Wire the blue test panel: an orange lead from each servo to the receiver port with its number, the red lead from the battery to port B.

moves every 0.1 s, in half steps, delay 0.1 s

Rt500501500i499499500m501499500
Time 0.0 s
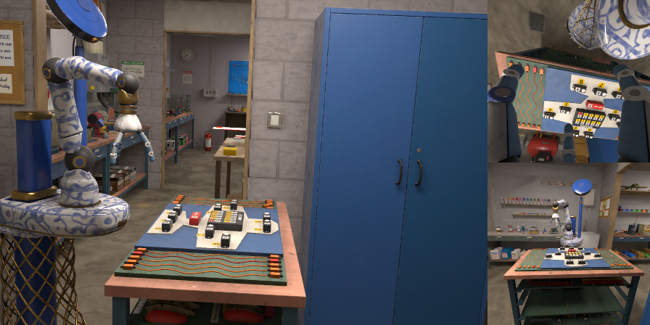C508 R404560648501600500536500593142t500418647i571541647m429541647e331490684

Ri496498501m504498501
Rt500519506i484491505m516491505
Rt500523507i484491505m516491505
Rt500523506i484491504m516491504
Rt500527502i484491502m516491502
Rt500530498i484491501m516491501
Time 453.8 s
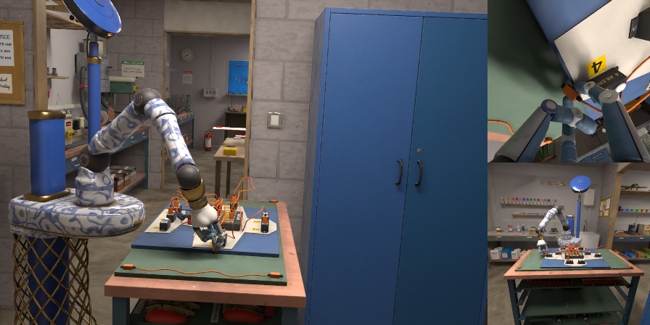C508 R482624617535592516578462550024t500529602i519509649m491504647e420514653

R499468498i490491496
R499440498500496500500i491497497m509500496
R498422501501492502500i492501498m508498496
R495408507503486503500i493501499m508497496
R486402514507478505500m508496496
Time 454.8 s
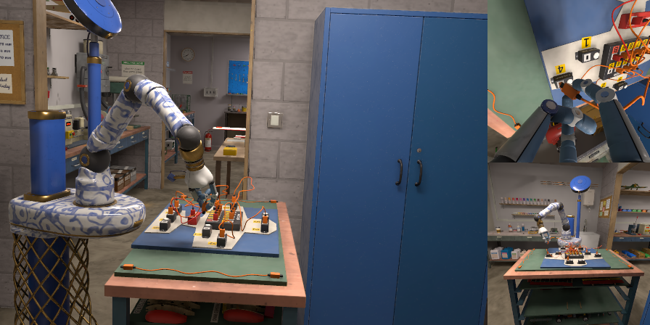C508 R469593630517591539554458573023t500529602i521503650m492502646e408501660

R413520583528452500500
R413530586529452497500
R413534583530454496500
R419534578529458495500
R427538572528462493500
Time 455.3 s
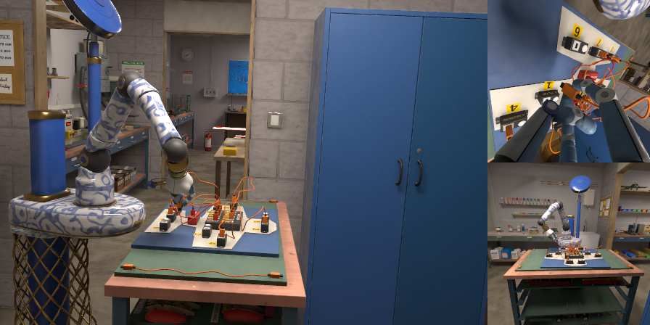C508 R446600652499578563521439576023t500529602i521503650m493502646e404499658

R438540560525470493500
R452542546522478495500
R470540530513486497500
R484534515506492498500
R493526508e518514493
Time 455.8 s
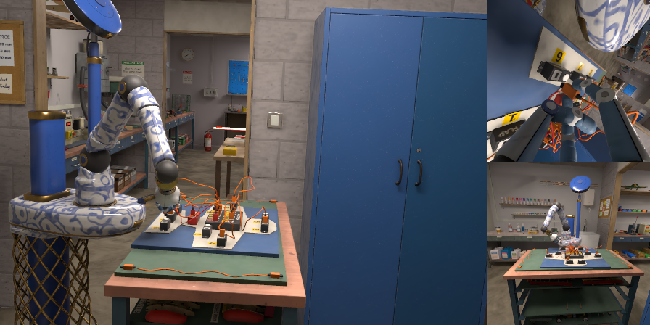C508 R435610664490568573505427568023t500529602i521503650m493502646e407503654

R497518503e516512497
R500510500500500500500
hold
hold
hold
hold
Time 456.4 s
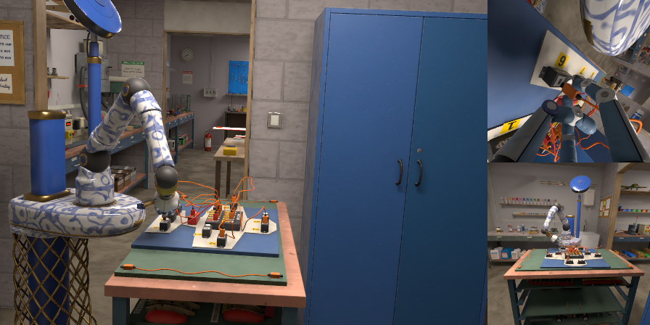C508 R435612664489567573504427568023t500529602i521503650m493502646e409504653

Ri482499493m511496493
hold
Rm512497493
Ri485496494m512501494
Rt500499498m512503495
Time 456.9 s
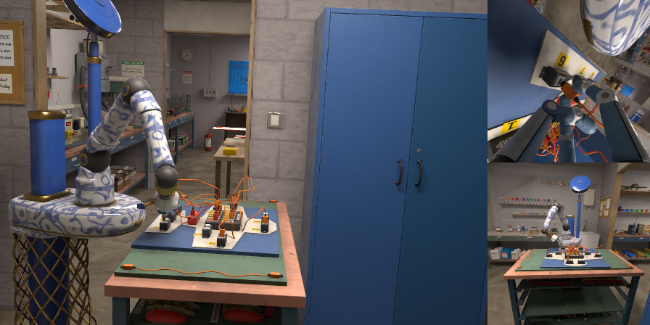C508 R435612664489567573504427568021t500529602i518505649m492498644e409504653

Ri487494495
Ri487493494m511504496
hold
hold
hold
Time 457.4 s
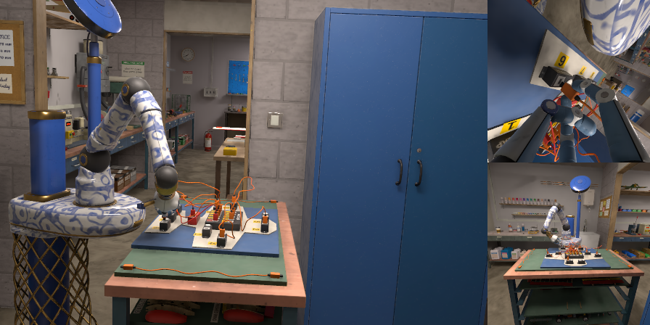C508 R435612664489567573504427568021t500528600i520502649m492500645e409504653

hold
hold
hold
hold
R500502503500496503500
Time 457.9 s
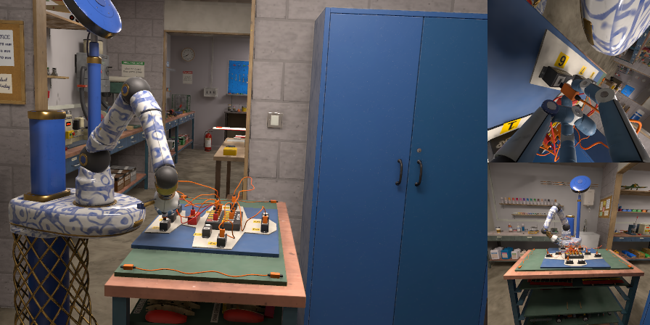C508 R435612664489567573504427568021t500527601i520502649m492501645e409504653

R501504504498494507500
R502504506499492508500
R501504504498492507500
R500506503
R501508502
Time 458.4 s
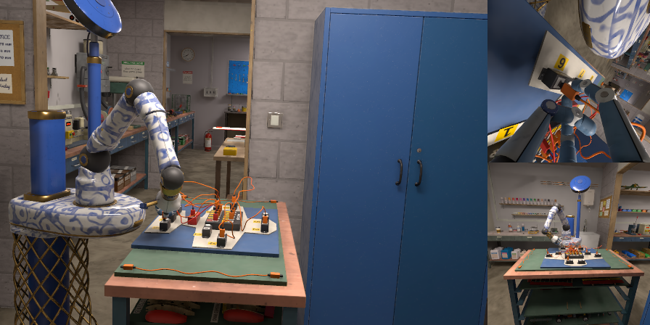C508 R435613665482568571505428569021t500528600i520502649m492501645e412506654

R500512500501500502500
R500514500
R500516500500500500500
R499516498
R499518498
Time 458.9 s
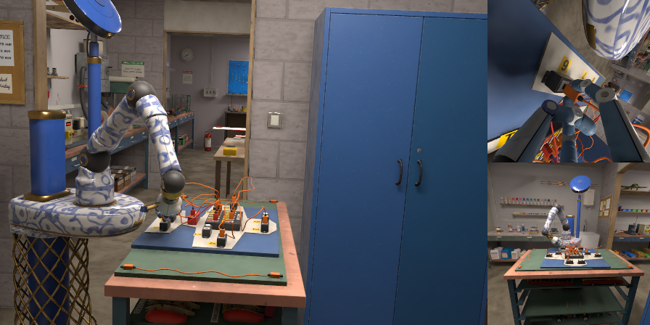C508 R435616665481567572505428569021t500527601i520502649m493504645e414508653

R499518498
R500512500
hold
R500500500
R500496500
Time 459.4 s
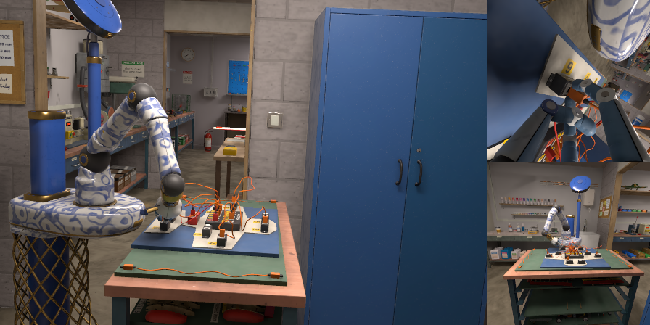C508 R435618664481567572505428569022t500528600i521502649m494506645e415509652

R498496501
hold
hold
hold
Rt500500499i502501500m494503499
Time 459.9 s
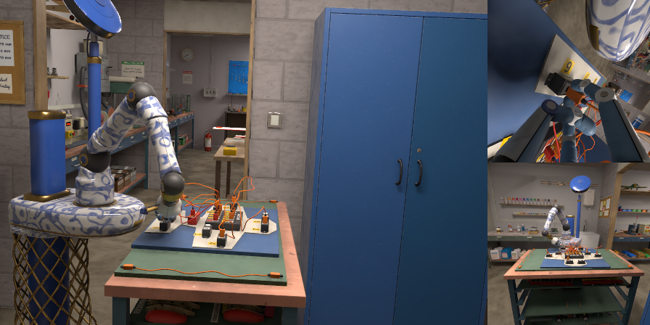C508 R435618664481567572505428569022t500527601i520501649m493504645e414509652

Ri504502500
Ri505503500m494504499
Rm494504499
Ri499504499m491506501
Rt500500501i497506499m493504502
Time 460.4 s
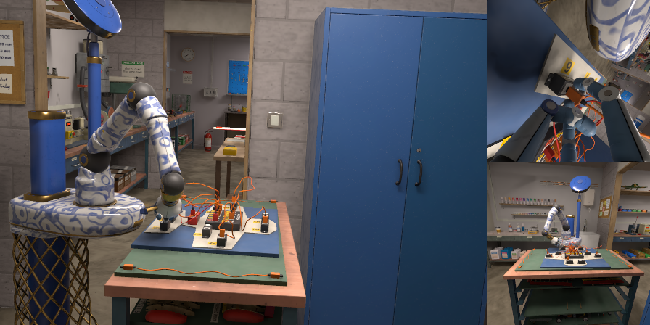C508 R435618664481567572505428569031t500528600i524504648m484509644e414509652

Ri496506499m496502503
Rt500501502i498505499
Rt500501502
hold
hold
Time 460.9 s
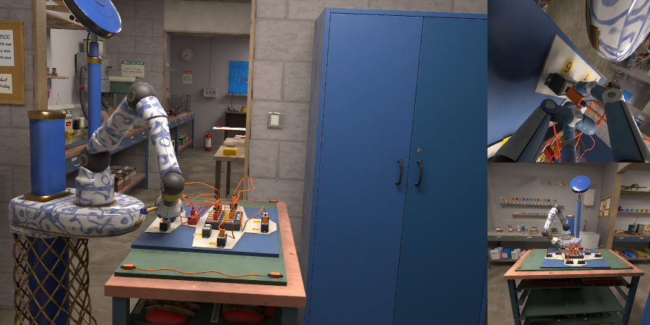C508 R435618664481567572505428569034t500529602i521511647m480511647e414509652

hold
hold
R500490500
R500482500
R498476501
R497476503
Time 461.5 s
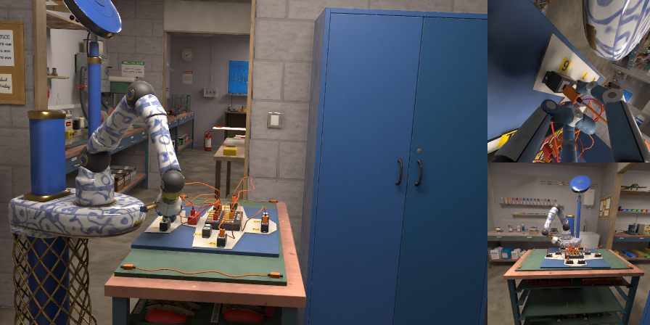C508 R435615664481567571505428569034t500529602i520511647m480511647e413507653

R497478503
R497482503
hold
hold
R500500500
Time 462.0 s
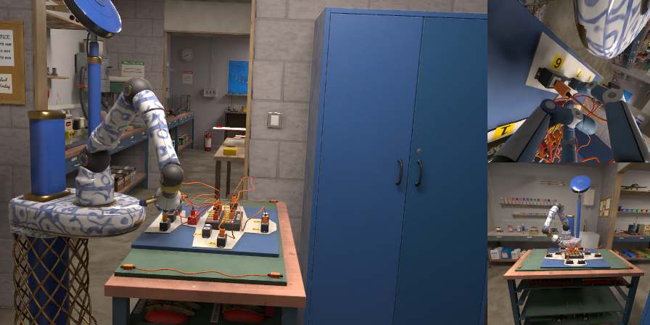C508 R434611665481567572505428569034t500529602i520511647m480511647e411504655

hold
Ri492496500m507496500
Ri486493493m514492493
Ri486493493m514492493
Ri486492492m513492492
Ri487493491m513493491
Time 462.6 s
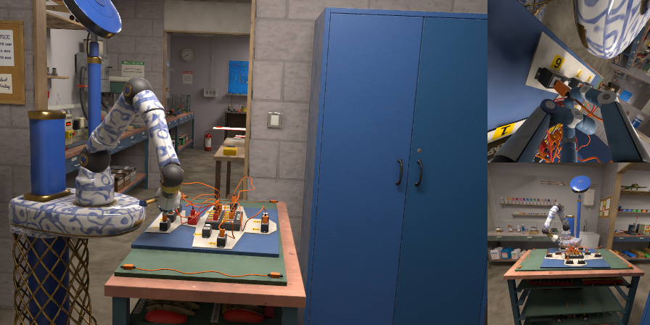C508 R434611665481567572505428569016t500529602i509504642m491504642e411504655

Ri487494491m513494491
hold
Ri488497493m512497493
hold
Rt500499498
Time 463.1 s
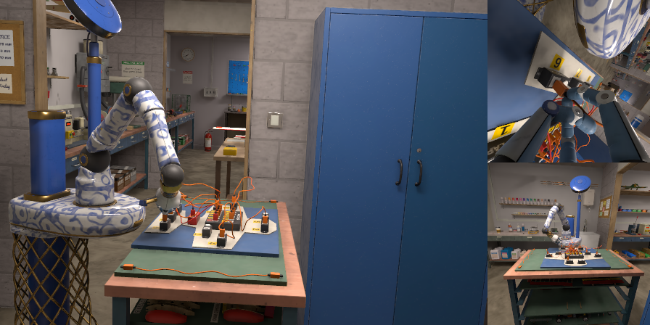C508 R434611665481567572505428569013t500528600i508502640m492501640e411504655

Rt500499497
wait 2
R498504501
R495506504
R496510501
R499514498t500500502
Rt500501503
